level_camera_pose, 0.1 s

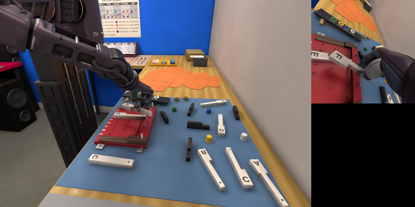R -58 280 517, -1 100 0, 66 1 75, 8, tips 13 29 105, 20 49 106, 6 50 105, -8 35 48, -18 34 43. Base. Camera 374, -1 46 89, 100 2 0
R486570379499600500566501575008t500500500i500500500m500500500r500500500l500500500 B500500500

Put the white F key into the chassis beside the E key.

R481571384499600500541501591000t502516494i498491497m499493497r500499501
